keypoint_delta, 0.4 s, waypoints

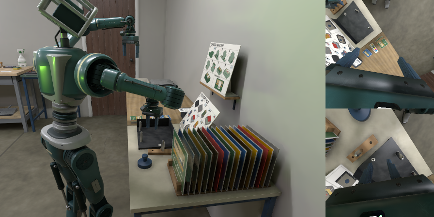R -44 505 1074, 0 100 0, -94 0 35, 40. L -207 136 1384, 0 100 0, -77 0 64, 110. Base. Camera 651, 1 34 94, 100 -4 0

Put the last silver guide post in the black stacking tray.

R564518448500499499500499499 L500500500 B500500500
